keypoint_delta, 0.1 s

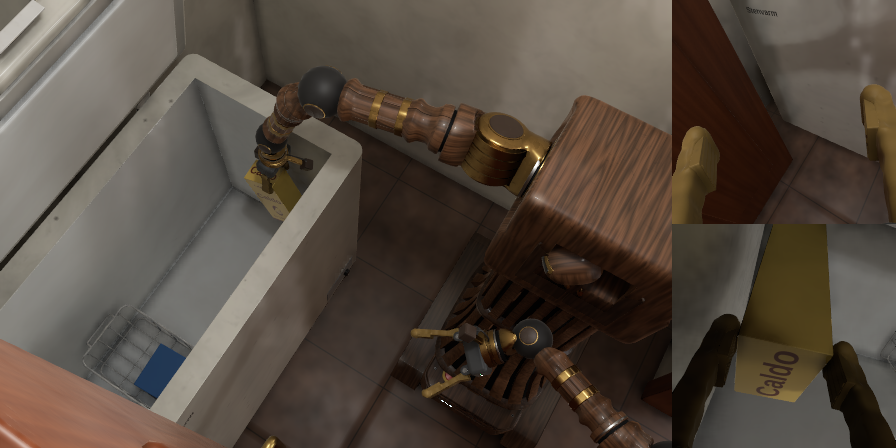R -164 1527 757, -5 100 3, -50 0 -87, 61. L 157 1306 248, -90 42 -13, -14 0 99, 100. Camera 2186, -1 93 38, 100 1 0

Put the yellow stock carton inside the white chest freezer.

R500518499497500496503500506 L501521501500499499500499499
